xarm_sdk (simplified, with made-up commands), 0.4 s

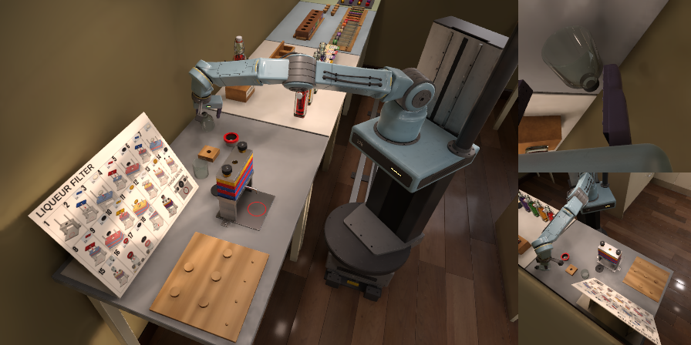R 668 -423 941, 8 -27 -96, 96 -23 15, 67. Base. Camera 1024 636 1689, -37 -62 -69, -87 50 1
arm.set_servo_cartesian([668.2, -423.4, 940.8, 171.3, 14.1, 74.2])
arm.set_gripper_position(792)
base.move(0.0, 0.0, 0.0)

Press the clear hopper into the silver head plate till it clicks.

arm.set_servo_cartesian([655.9, -443.4, 933.4, 170.3, 28.9, 71.9])
base.move(-0.1, 0.0, 0.0)
